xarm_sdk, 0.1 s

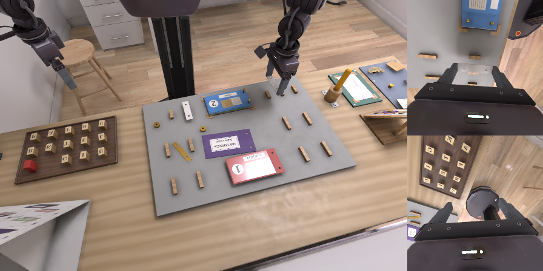R 350 -284 184, 0 0 -100, -76 -65 0, 110. L 309 373 79, 0 0 -100, -98 -22 0, 81. Base. Camera 871 122 629, -54 0 -84, 3 100 -2
right.set_servo_cartesian([350.0, -284.2, 183.5, 179.7, 0.1, -49.8])
right.set_gripper_position(850)
left.set_servo_cartesian([308.9, 373.0, 79.3, 179.9, 0.1, -77.6])
left.set_gripper_position(630)
base.move(0.0, 0.0, 0.0)

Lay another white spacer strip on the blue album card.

right.set_servo_cartesian([349.6, -284.1, 183.7, 179.8, 0.2, -49.8])
left.set_servo_cartesian([309.9, 366.9, 80.6, 180.0, 0.0, -77.6])
left.set_gripper_position(592)
base.move(-0.1, 0.1, 0.0)
